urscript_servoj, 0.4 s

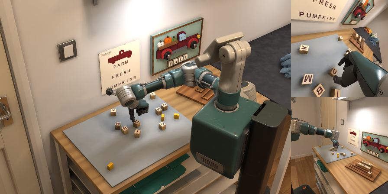R joints 73 29 -88 92 54 -116 143, 545 -138 69, 0 0 -100, 12 -99 0, 23, tips 15 21 124, 15 73 126, 6 43 74, -10 40 66, -21 39 60. Torso joints 686. Base. Camera -325 937 1220, 48 -64 -60, -80 -61 0
servoj([1.2822, 0.4984, -1.5328, 1.6021, 0.9344, -2.0179, 2.4929])
rq_move(195)
set_thumb([0.015, 0.021, 0.124])
set_index([0.015, 0.073, 0.126])
set_middle([0.006, 0.043, 0.074])
set_ring([-0.010, 0.040, 0.066])
set_little([-0.021, 0.039, 0.060])
set_torso([0.686])
set_base([0.000, 0.000, 0.0000])

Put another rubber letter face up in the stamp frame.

servoj([1.3123, 0.4717, -1.5657, 1.5388, 1.0244, -2.0236, 2.6010])
rq_move(194)
set_torso([0.687])
set_base([0.000, 0.000, -0.0003])
